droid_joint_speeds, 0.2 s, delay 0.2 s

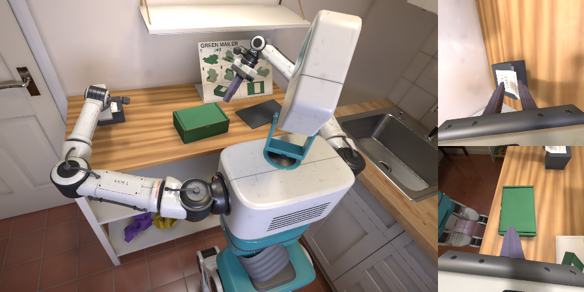R joints 98 16 -72 50 113 -99 -49, 552 -35 155, -15 49 -86, 99 7 -14, 0. L joints 98 69 -90 84 -103 55 -68, 653 467 99, 70 2 -71, -71 -3 -70, 36. Torso joints 309. Base. Camera -276 339 767, 65 -29 -71, -32 -94 9

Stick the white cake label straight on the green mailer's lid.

[0.00, 0.00, 0.00, 0.00, 0.00, 0.00, 0.00, 1.00, 0.00, 0.00, 0.00, 0.00, 0.00, 0.00, 0.00, 1.00, 0.000, 0.000, 0.000, 0.00]
